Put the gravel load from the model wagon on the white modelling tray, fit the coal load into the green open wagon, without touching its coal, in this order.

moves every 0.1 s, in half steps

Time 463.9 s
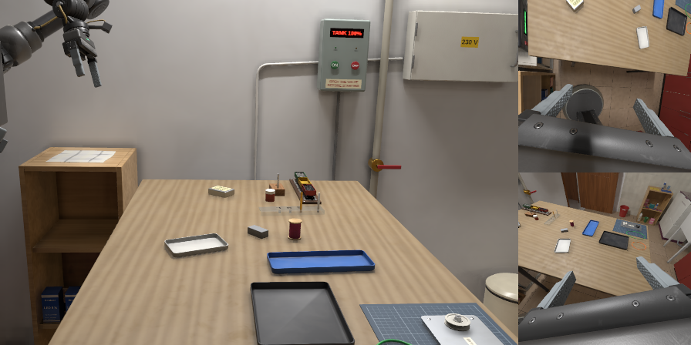C514 R406539434583550524542471414110e286488421 L382529610531590469493469405110e357468693

hold
B504500499
B514500498
B528500496
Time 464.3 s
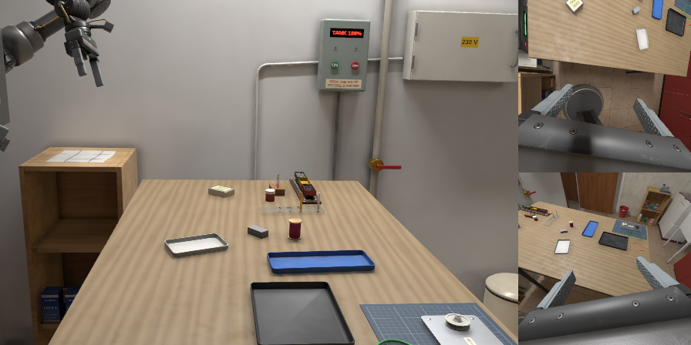C514 R408539434584549524542471414110e289488421 L384528610531590469493469405110e360468694

B541500494
B550500493
B557500492
B559499491
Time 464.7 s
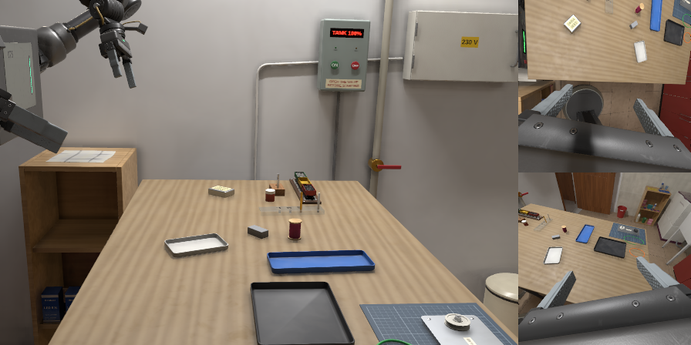C514 R427539435584550523541471413110e307488424 L406529611530590468491469405110e383468695

B558499491
B554500494
B547500495
B536500494
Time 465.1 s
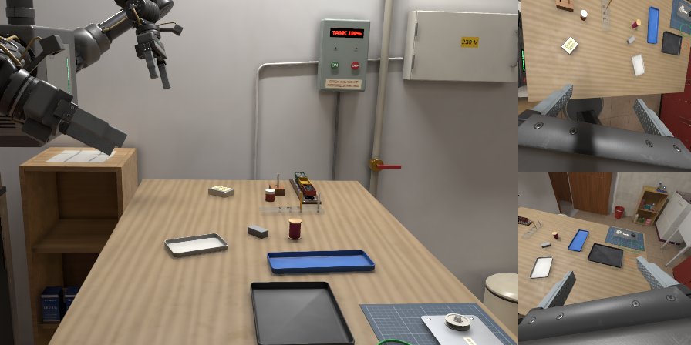C514 R450540435584550520538471412110e327488427 L434529612529590467489469406110e410468696

B523500496
B510500500
B501500506
B499500515
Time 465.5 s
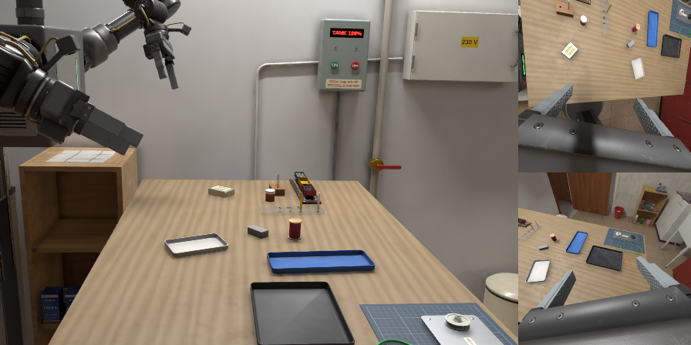C514 R454539436584550521539471413110e333488428 L436529613529590468489469405110e416468697

B499500527
R508500504 L506502504 B500500538
B500500547
R504500504 B500500555
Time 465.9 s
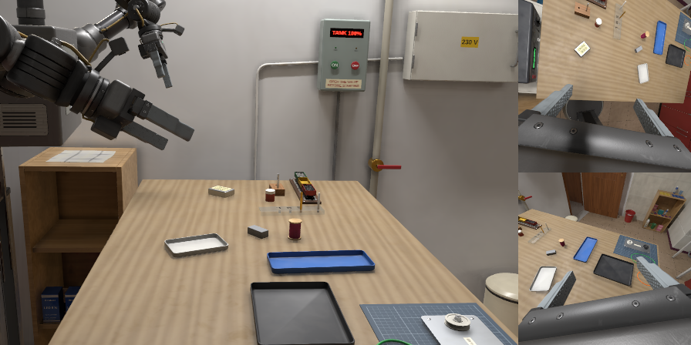C514 R471539451581550531550471418110e349488427 L431529624533590471501469405110e402468704

B500500563
L494498501 B500500568
B500500573
R501500502 B500500576
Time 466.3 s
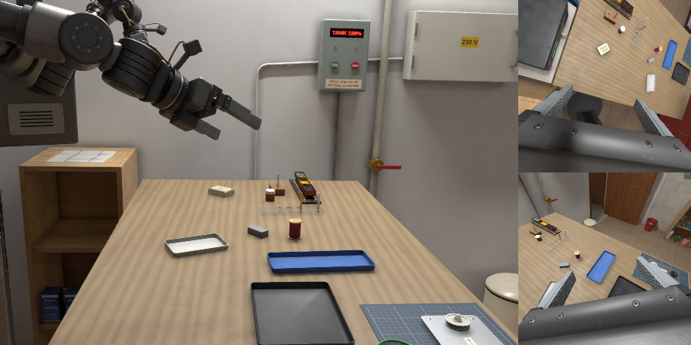C514 R491539476574550546564471429110e379488431 L420529639538590478519469407110e374468713

B500500578
B500500577
B500500576
B500500573
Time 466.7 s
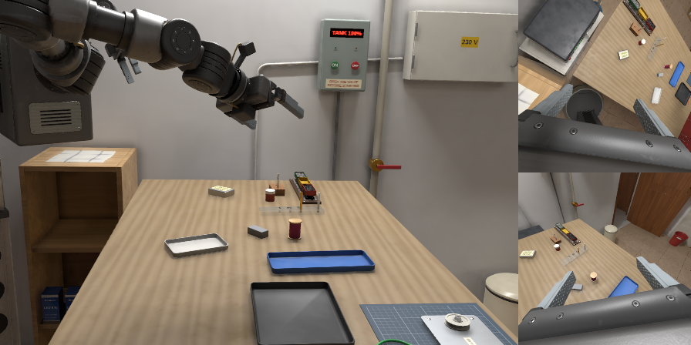C514 R512539518559550563580471448110e412488443 L400529656542590489543469415110e341468715

R500500500 B500500567
B500500559
B500500553
R500500497 B500500544
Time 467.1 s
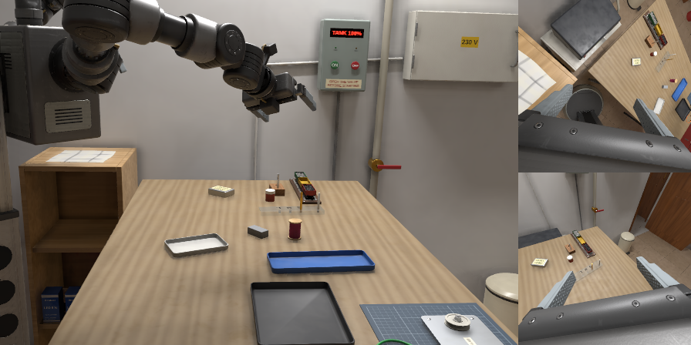C514 R519539548547550573588471463110e436488458 L385529665544590496557469424110e314468712

B500500533
L501500499 B500500523
R500500497 B500500512
R500500494
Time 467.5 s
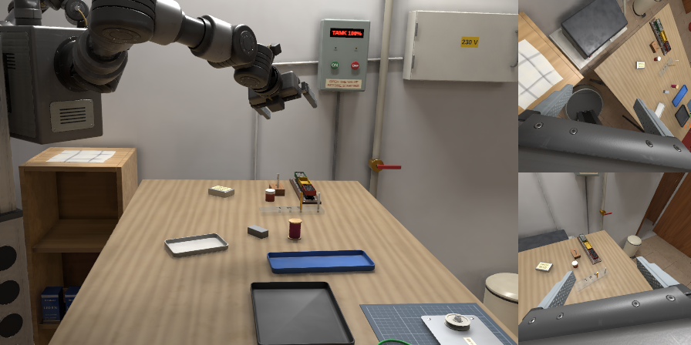C514 R520539558543550575590471468110e444488465 L379529667544590499561469427110e304468709

L501500499
hold
hold
hold
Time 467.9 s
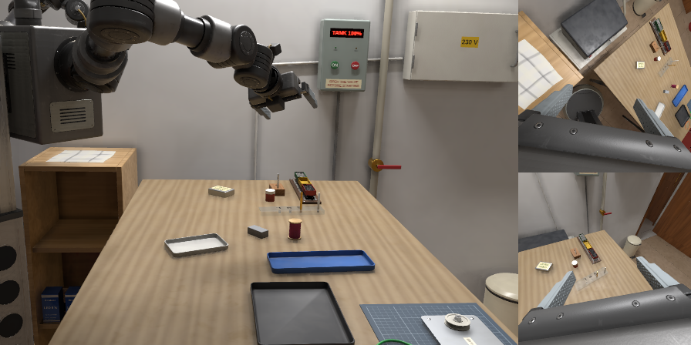C514 R520539557543550576590471468110e443488465 L380529667544590499561469427110e304468709

E498500
E483501
E455504
E422507
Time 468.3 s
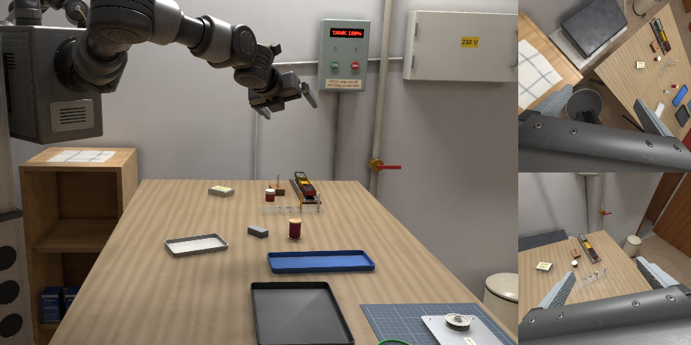C514 R520539557543550576590471468110e443488465 L380529667544590499561469427110e304468709

E391509
E371510
E365511
E374510
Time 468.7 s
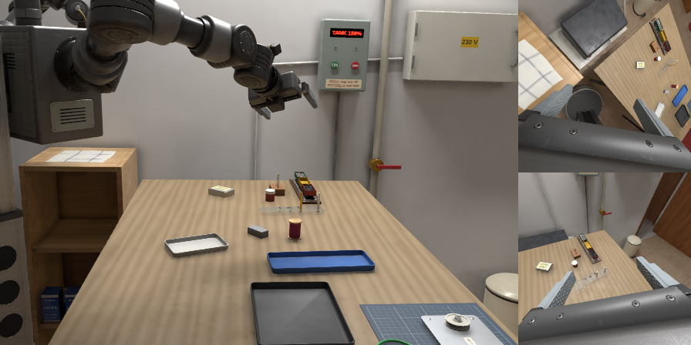C514 R520539557543550575590471468110e443488464 L380529667544590499561469427110e304468709

E396509
E428506
hold
hold
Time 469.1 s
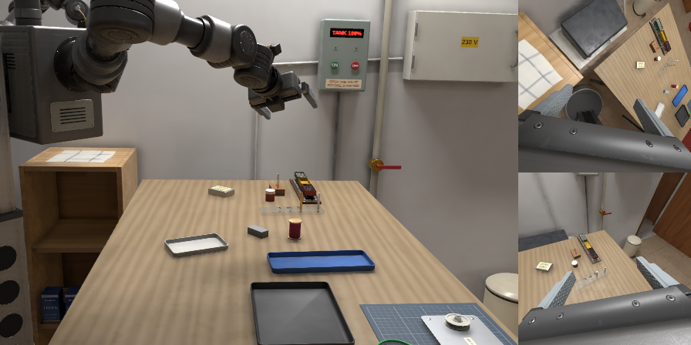C514 R520539557543550575590471468110e443488464 L380529667544590499561469427110e304468709

hold
hold
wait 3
R502506512500498502492
R506514525500496502480
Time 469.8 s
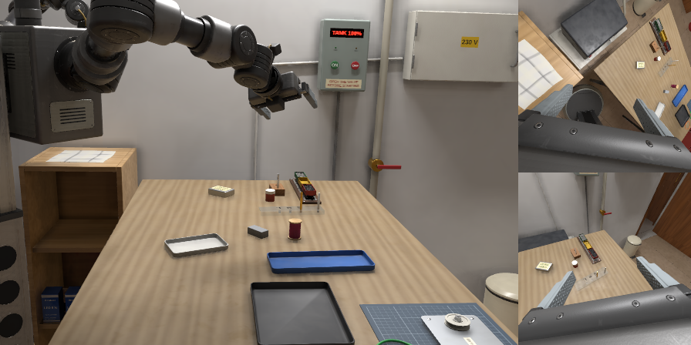C514 R520540558542550576590471469109e444488465 L379529667544590499561469427110e304468709

R509526545499494504500
R514538561499492506480
R517548578499490508500
R521554590499490508479
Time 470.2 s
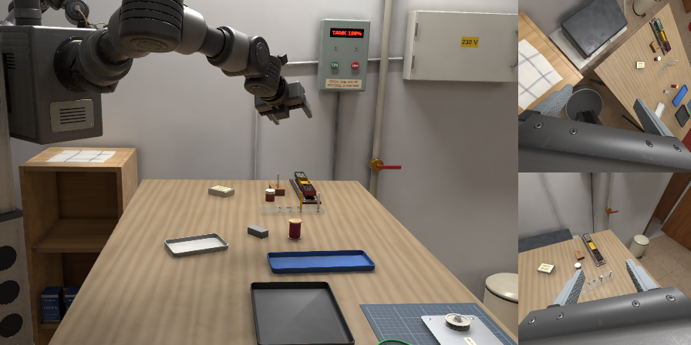C514 R523546569536552578593475474075e457492470 L379529667544590499561469427110e304468709

R520558596500488510500
R522560598500488510479
R522560598500488510500
R522558600499488508482
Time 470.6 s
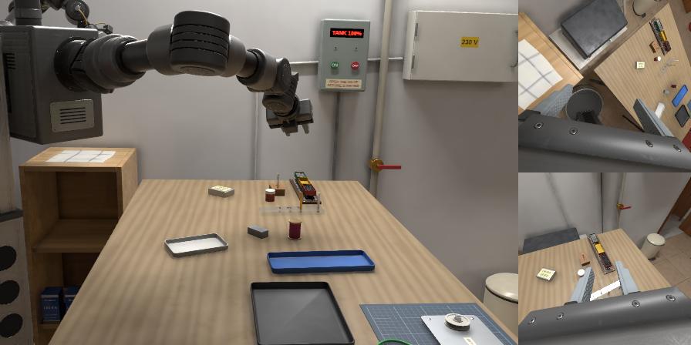C514 R527557586527554580596480481040e475504482 L380529667544590499561469427110e304468709

R520558598499488508500
R520558598500488510488
R520558596498488511500
R522558596497488509500
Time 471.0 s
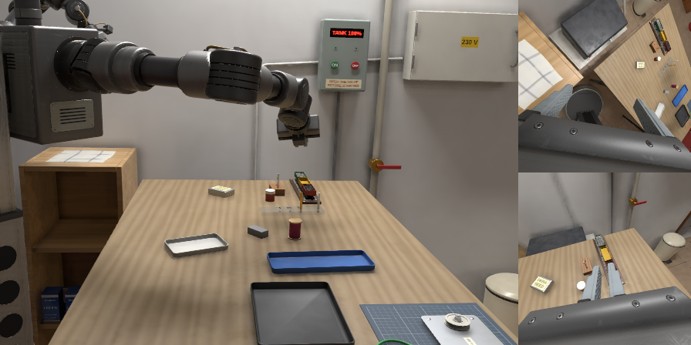C514 R532570609514556582599488491014e489519499 L380529667544590499561469427110e304468709

R520558598499488508500
R520558598499488508500e540560607
R520556596500488510500e532550610
R521554592499490508500
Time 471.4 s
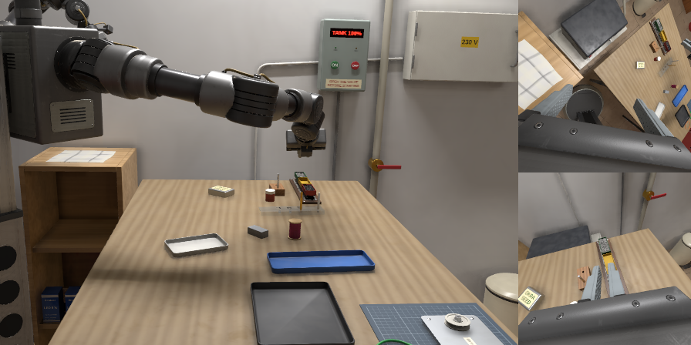C514 R536582628503557582600495500014e497531520 L380529667544590499561469427110e304468709

R517550582499490508500
R515540568499492506500
R510526547499494504500
R504516528
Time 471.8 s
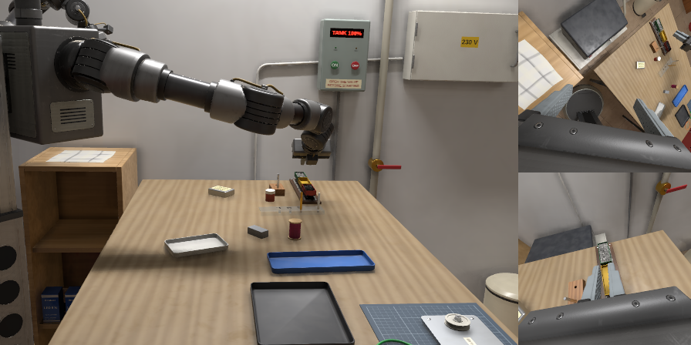C514 R539591642495557582600500506014e500537539 L380529667544590499561469427110e304468709

R502506514
R501504506500500500500
hold
hold
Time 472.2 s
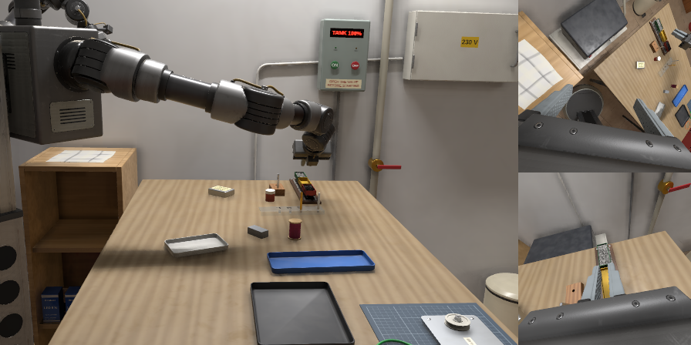C514 R539592644495557582600500507014e500538542 L380529667544590499561469427110e304468709

hold
hold
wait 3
R500504510
R497510521
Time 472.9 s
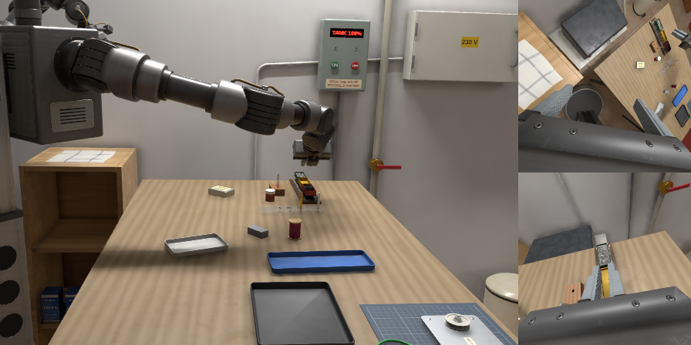C514 R539592645495557582600500506014e500538542 L380529667544590499561469427110e304468709

R494518537
R492524550
R491528558500498500500
R492528560
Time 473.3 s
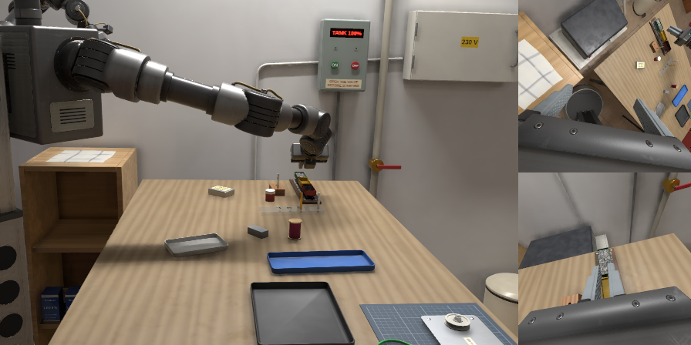C514 R538596654494557582600500507014e499541552 L380529667544590499561469427110e304468709

R492524552
R495520541
R496516527
R499512516
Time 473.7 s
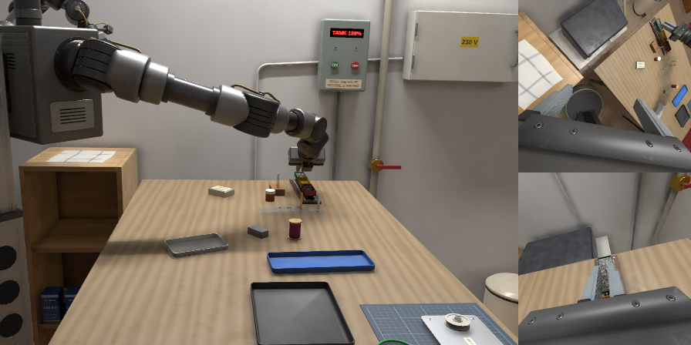C514 R537601662494557582600500508014e498543562 L380529667544590499561469427110e304468709

R498512512
R500510510
hold
R500502502
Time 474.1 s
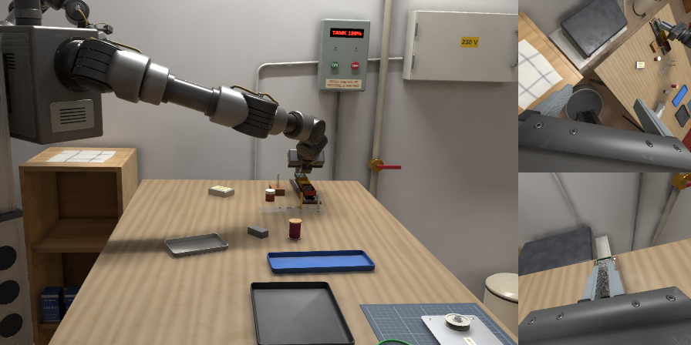C514 R537603665494557582600500507014e497544564 L380529667544590499561469427110e304468709

hold
R500500500500500500486
hold
hold
hold
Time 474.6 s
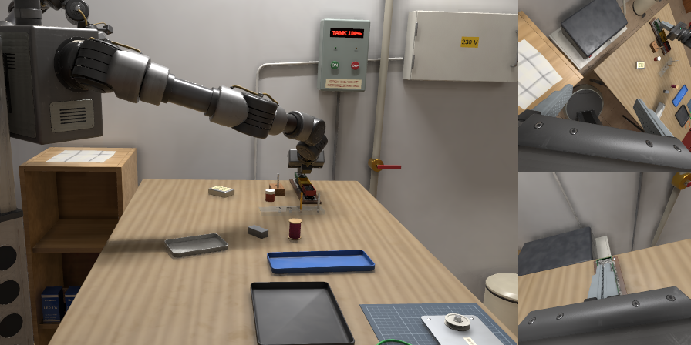C514 R537603665494557582600500507001e497544565 L380529667544590499561469427110e304468709

hold
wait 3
R500490500
R500480500
R500470500
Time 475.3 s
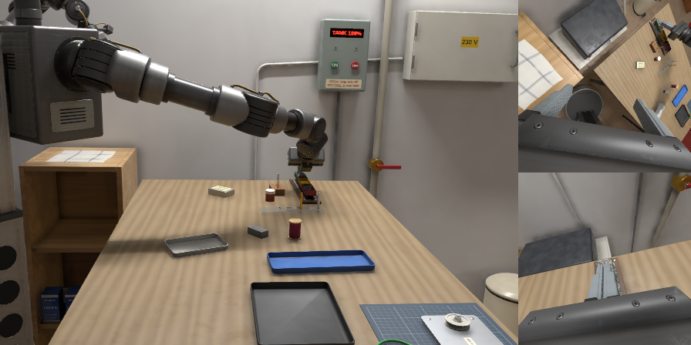C514 R537601665494557582600500507000e497543564 L380529667544590499561469427110e304468709

R498462498
R498444498
R497428492
R485424470500496500500
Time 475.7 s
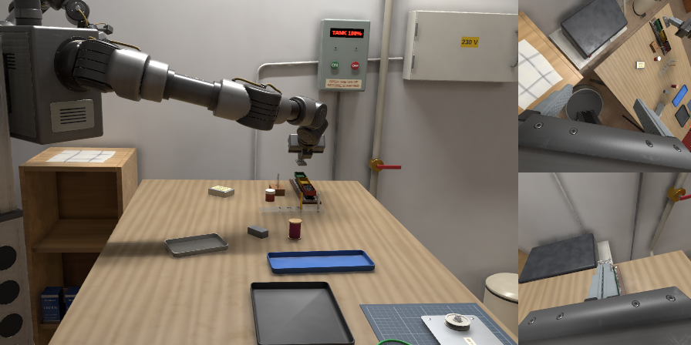C514 R537591664494557582600500507000e499538560 L380529667544590499561469427110e304468709

R470436440
R459458411500494500500
R453486396500492500500
R448502389500490500500
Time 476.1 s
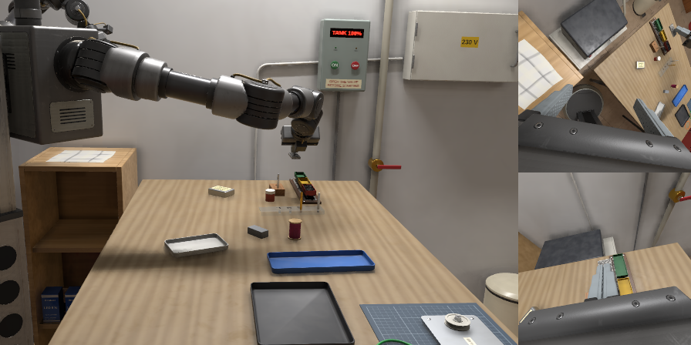C514 R528582646491558581599499511000e501534540 L380529666544590499561469427110e304468709

R446504389500490502500
R446504391500490502500
R446504391500490502500
R446504391500492500500
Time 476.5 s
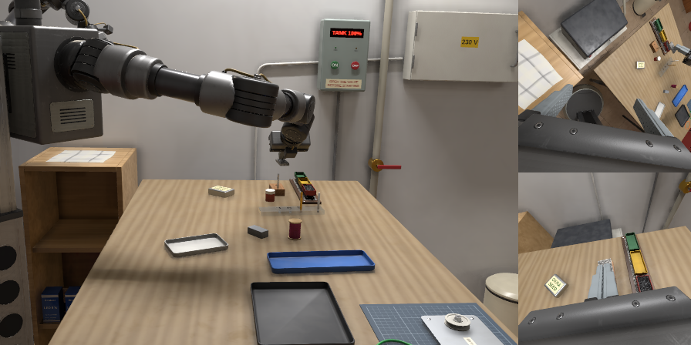C514 R518583625486558581599500517000e496530517 L380529667544590499561469427110e304468709

R448504389500492500500
R448504389500490502500
R448504391500490502500
R448504391500490502500
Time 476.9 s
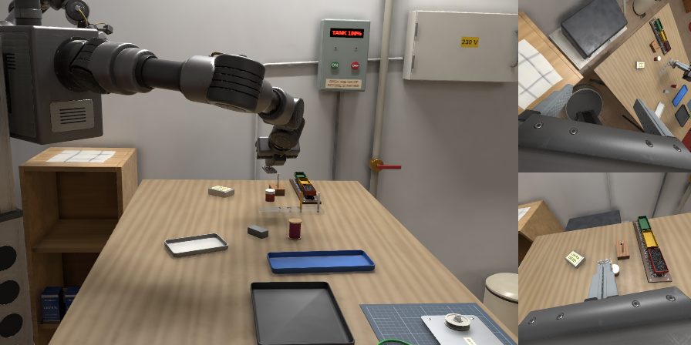C514 R507583603482558580597500522000e488520498 L380529667544590499561469427110e304468709

R446504391500492500500
R448502391500492500500
R448502393500492500500e451438447
R448504391500490502500
